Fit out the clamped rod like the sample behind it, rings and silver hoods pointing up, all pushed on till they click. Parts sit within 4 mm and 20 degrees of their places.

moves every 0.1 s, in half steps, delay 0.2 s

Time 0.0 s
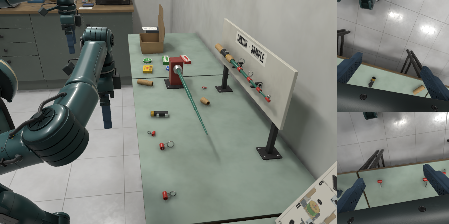C532 R458610421500600500476500597110e453573349 L408593519500600500477500597110e334553518

hold
R500496500 L500496500
R500488500e500488500 L500488500e500488500
R500474500e500474500 L500474500e500474500
R500462500e500462500 L500464500e500462500
R500454500e499456502 L500454500e501456498
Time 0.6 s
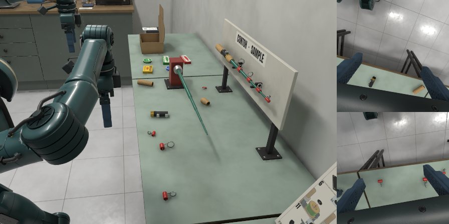C532 R458608421500600500476500597110e453572349 L408591519499600500477500597110e334552517

R500448500e499454502 L500448500e501454498
R500450500e499454502 L500450500e501456498
R500458500e500458500 L500456500e500458500
R500460500e500460500 L500460500e500458500
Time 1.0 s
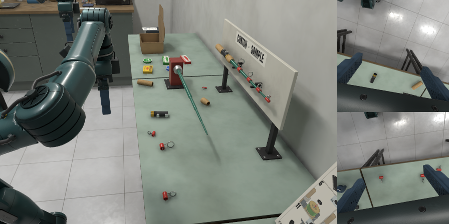C532 R458597421500600500476500597110e453563349 L408581519500600500477500597110e335543517

R500460500e500458500 L500460500e500460500
R500462500e500460500 L500462500e500462500
R500462500e500462500 L500462500e500462500
R500464500e500464500 L500464500e499462502
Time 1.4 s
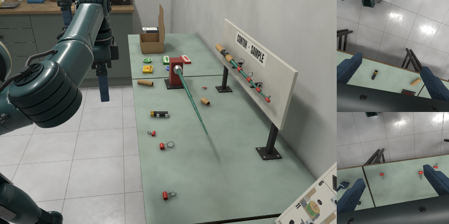C532 R458588421500600500476500597110e453554349 L408572519499600500477500597110e335534517

R500462500e500460500 L500462500e500460500
R500462500e500460500 L500462500e500460500
R500460500e500460500 L500460500e500460500
R500460500e500460500 L500460500e500460500
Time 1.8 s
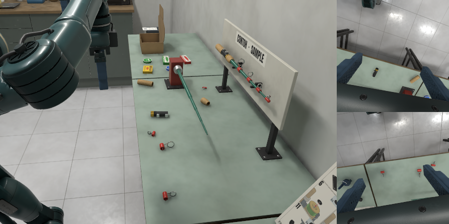C532 R458580421500600500476500597110e453545349 L408563519499600500477500597110e335525517

R500462500e500462500 L500462500e500460500
R500468500e502464499 L500468500e499464502
R500478500e503472497 L500478500e499470504
hold
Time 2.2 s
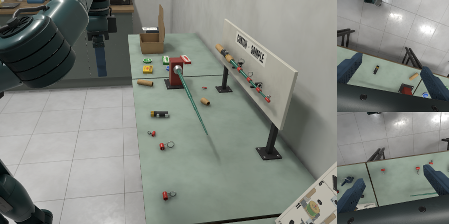C532 R458571421500600500476500597110e453537349 L408555519500600500477500597110e335516517

hold
R500500500
hold
hold
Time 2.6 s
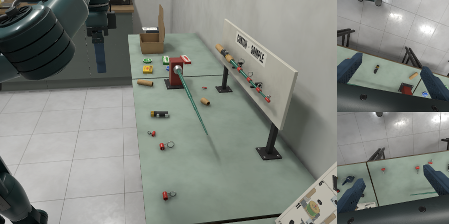C532 R458570421500600500476500597110e453533349 L408553519500600500477500597110e334513518

hold
L503500505500502500500
L510500515501506496500
L519502528504512493500e508522521
L526506545505516491500e513536533
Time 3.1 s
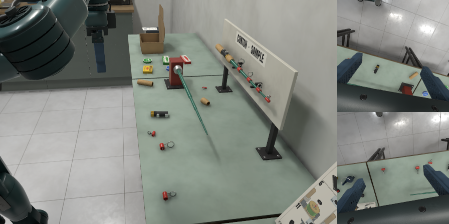C532 R457569421500600500476500597110e453533349 L408553520500600500478500598110e334513518

L532510561505520489500e518548539
L534516577506522485500e519558541
L531524592509522484500e517570542
L523534607508520486500e517580542
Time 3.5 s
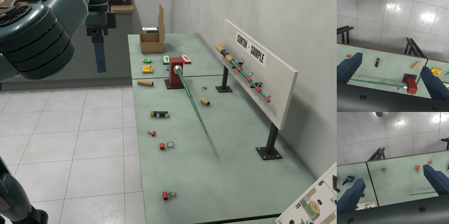C532 R458569421500600500476500597110e453533349 L414555531508600503491497600110e337520524

L512550618508516488500e515592540
L495568626509512492500e509600534
L473586628507506496500e503604526
L451604625506502502500e501608519
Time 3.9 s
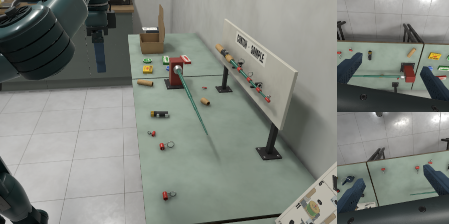C532 R458569421500600500476500597110e453533349 L418563555519598506505492600110e341537533

L429620615502498507500
L408630600499496512500
L400632579496496515500e482588491
L394626557495496517500e479574488
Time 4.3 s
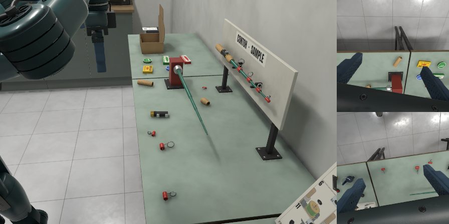C532 R458569421500600500476500597110e453533348 L406587581517598508506491599110e341560537

L396612536493494519500e480564484
L410592522493496517500
L430570511494498513500
L455544504496498507500
